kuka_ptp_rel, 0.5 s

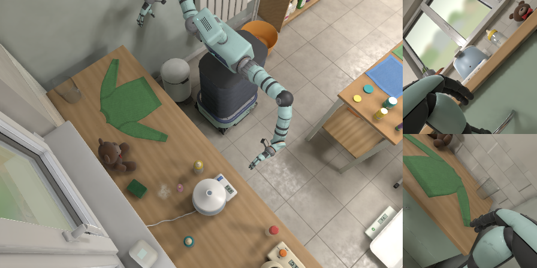R joints 92 139 -34 119 153 -96 52, 369 -382 476, 0 0 -100, 100 0 0, 81, tips 13 -10 103, 18 89 104, 3 90 105. L joints 2 115 -52 90 77 80 0, 473 634 189, 79 0 -61, -61 -3 -79, 52, tips 13 -7 105, 18 -72 105, 4 -72 105. Torso joints 97. Base. Camera 1003 805 1883, -25 -28 -93, -73 68 -1

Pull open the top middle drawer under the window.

R: PTP_REL {A1 -0.05, A2 -0.02, A3 0.09, A4 -0.04, A5 0.02, A6 -0.04, A7 0.04}
L: PTP_REL {A1 -2.10, A2 -1.10, A3 0.06, A4 -1.28, A5 2.31, A6 3.73, A7 -3.58}
L: GRIP(52.4)
